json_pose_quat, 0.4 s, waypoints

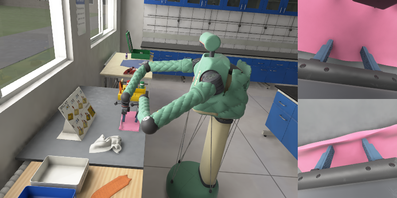R 735 0 18, 5 0 -100, 6 -100 0, 70. L 624 -6 18, 27 2 -96, 5 -100 0, 69. Base. Camera 544 1641 978, -1 -91 -42, -100 -2 8
{"right": {"position": [0.735, 0.000, 0.018], "rotation": [0.000, 0.999, 0.030, 0.026], "gripper": 0.070}, "left": {"position": [0.624, -0.006, 0.018], "rotation": [0.004, -0.990, -0.026, -0.138], "gripper": 0.069}, "base": [0.000, 0.000, 0.000]}

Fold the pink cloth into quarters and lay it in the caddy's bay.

{"right": {"position": [0.734, 0.000, 0.012], "rotation": [0.001, 0.999, 0.029, 0.027]}, "left": {"position": [0.624, -0.006, 0.012]}}
